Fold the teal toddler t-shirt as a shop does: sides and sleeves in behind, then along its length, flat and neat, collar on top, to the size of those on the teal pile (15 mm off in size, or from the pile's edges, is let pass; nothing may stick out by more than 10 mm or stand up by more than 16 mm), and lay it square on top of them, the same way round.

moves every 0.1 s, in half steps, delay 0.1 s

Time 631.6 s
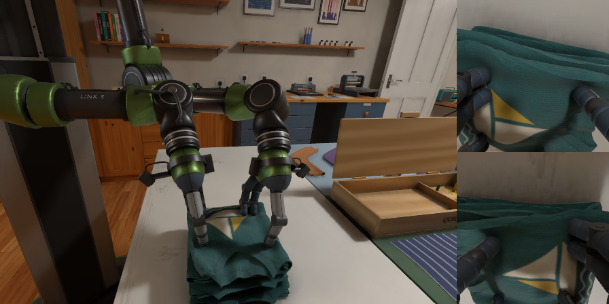C522 R487571341518598490477514596065t500459645i512542647m488541647e388508348 L515571343485598491529495404078t500548646i512453647m488453647e445513411

R498498498488498499500t500495500i500514500m500507500 L498500496t500504500i500496499m500496500
R498498496486498497500t500496500i500514499m500507500 L500500494502500500500i500496500
R498498496488500497500t500495500i500515499m500508500 L500500494t500504500i500494500m500496500
R498498494t500495500i500515498m500508499 L500500494t500503500i500494500
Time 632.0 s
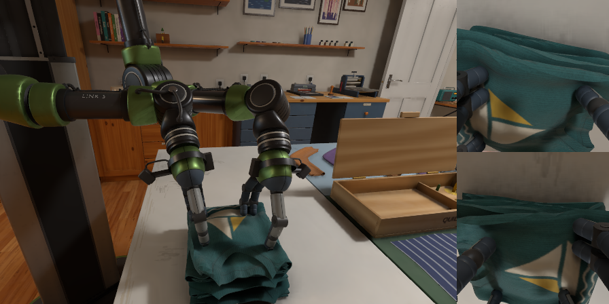C522 R487570340520597485476520595075t500455646i512547647m488546647e388508349 L515571343485598491529496404084t500551646i512450646m488450647e445513410

R498500494494500498500t500495500i500515498m500509499 L500500496t500504500i500493500m500496500
R498500494t500495500i500515498m500508499 L500500496500500500500
R498502494498498500500t500495500i500514498m500508499 L500500496502500502500t500504500i500493500m500496500
R498502494502500500500t500496500m500507500 L500500496
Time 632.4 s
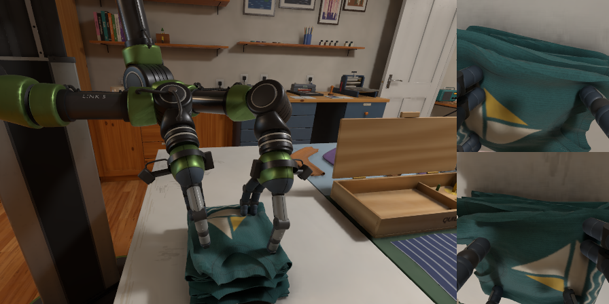C522 R487569339521596481477524594089t500449646i512555646m488554646e388508349 L516571342485599492529497404093t500555646i512445647m488446647e446513410

R500504494t500495500i500513498m500508500 L500500496t500504500i500492499m500496500
R500504492504500502500t500496500 L500500496500498500500
R500504492504498502500t500494500i500511499m500506500 L500500494t500504500i500492499m500496500
R500504492506500502500i500509499
